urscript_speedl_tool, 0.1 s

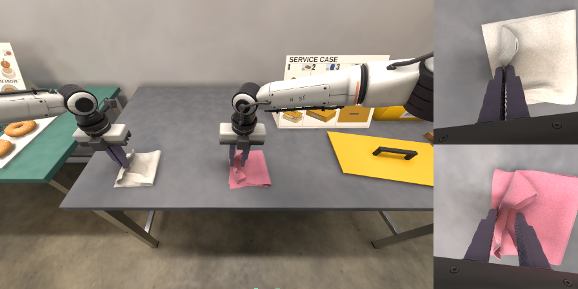R 73 469 338, 0 100 0, 100 0 -2, 29. L -330 469 332, -1 100 0, 100 1 4, 4. Base. Head 0 48. Camera 503, 0 74 67, 100 0 0

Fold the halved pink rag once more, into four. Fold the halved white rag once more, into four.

speedl(in_tool([0.000, 0.000, 0.000, 0.00, 0.00, 0.00]), a=5) # right
rq_move(196) # right
speedl(in_tool([0.000, 0.000, 0.000, 0.00, 0.00, 0.00]), a=5) # left
rq_move(196) # left
set_base([0.000, 0.000, 0.00])
set_head([0.00, 0.00])
